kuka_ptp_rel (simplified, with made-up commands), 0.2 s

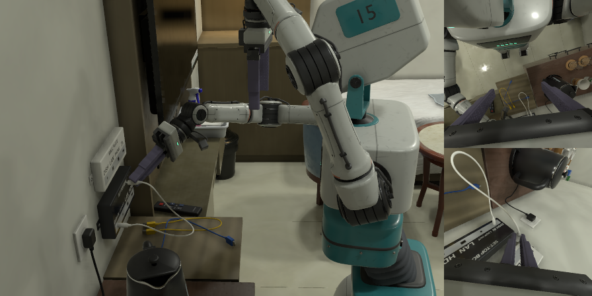R joints 79 25 -68 83 83 -45 62, 640 58 262, 46 74 -49, -8 58 81, 11. L joints 160 8 -109 69 -23 110 -119, 304 29 508, 0 0 -100, 0 100 0, 128. Torso joints 336. Base. Camera 108 1191 909, 22 -88 -42, -97 -23 -4

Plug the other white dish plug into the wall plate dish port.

R: PTP_REL {A1 -0.60, A2 -2.16, A3 2.32, A4 -4.52, A5 4.70, A6 1.57, A7 -4.38}
R: GRIP(0.4)
